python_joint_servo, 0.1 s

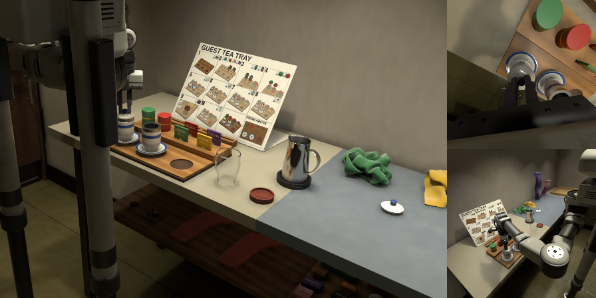R joints -100 87 90 120 93 91 -65, 564 270 121, 1 0 -100, 71 -71 0, 15. Torso joints 677. Base. Camera -326 -719 611, 75 51 -42, 59 -80 7
arm.servo_j([-1.746, 1.519, 1.575, 2.096, 1.623, 1.586, -1.135])
arm.gripper.move(0.015)
torso.move(0.677)
base.move(0.000, 0.000, 0.000)

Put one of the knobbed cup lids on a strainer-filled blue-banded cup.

arm.servo_j([-1.746, 1.516, 1.581, 2.096, 1.628, 1.583, -1.134])
arm.gripper.move(0.043)
